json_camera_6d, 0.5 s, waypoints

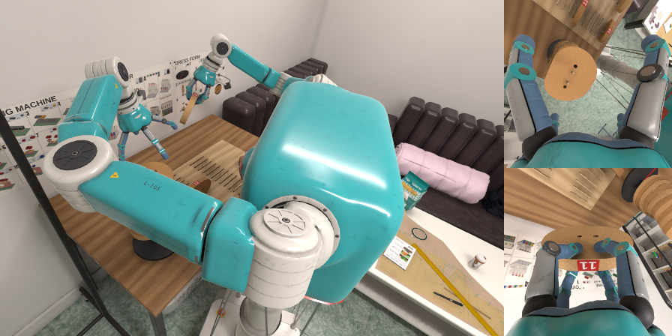R -220 -265 1020, -52 75 41, -57 5 -82, 27, tips 0 -19 121, 21 0 122, 0 21 122, -21 0 122. L -285 -66 755, 17 66 73, 70 -60 39, 126, tips 0 85 115, 85 0 116, 0 -85 115, -85 0 115. Base. Camera 917, 13 -75 -65
{"right": {"position": [-0.220, -0.265, 1.020], "rotation": [0.629, 0.665, -0.402, -0.574, 0.049, -0.817], "gripper": 0.027, "thumb": [0.000, -0.019, 0.121], "index": [0.021, 0.000, 0.122], "middle": [0.000, 0.021, 0.122], "ring": [-0.021, 0.000, 0.122]}, "left": {"position": [-0.285, -0.066, 0.755], "rotation": [-0.693, -0.446, 0.566, 0.701, -0.600, 0.386], "gripper": 0.126, "thumb": [0.000, 0.085, 0.115], "index": [0.085, 0.000, 0.116], "middle": [0.000, -0.085, 0.115], "ring": [-0.085, 0.000, 0.115]}, "base": [0.000, 0.000, 0.000]}

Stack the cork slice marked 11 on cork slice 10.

{"right": {"position": [-0.219, -0.224, 0.929], "rotation": [0.740, 0.660, -0.127, -0.221, 0.060, -0.974], "gripper": 0.012, "thumb": [0.000, 0.010, 0.101], "index": [-0.021, 0.001, 0.085], "middle": [0.001, -0.022, 0.084], "ring": [0.021, 0.001, 0.084]}, "left": {"position": [-0.277, -0.083, 0.758], "rotation": [-0.876, -0.214, 0.432, 0.409, -0.804, 0.431], "gripper": 0.126, "thumb": [0.000, 0.085, 0.115], "index": [0.086, 0.000, 0.115], "middle": [0.000, -0.085, 0.116], "ring": [-0.085, 0.000, 0.115]}, "base": [0.000, 0.000, 0.000]}
